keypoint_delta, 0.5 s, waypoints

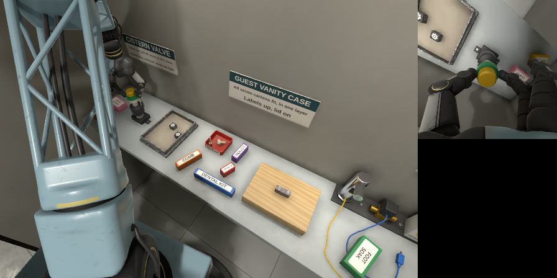R -364 585 736, 0 100 0, -100 0 9, 44, tips 0 -34 176, 30 95 177, 0 32 178, -30 96 176. Camera 745, -4 78 62, 100 5 0

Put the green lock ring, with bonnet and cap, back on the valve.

R500501499464501466538501537t500519494i500501499m500471490r500500500
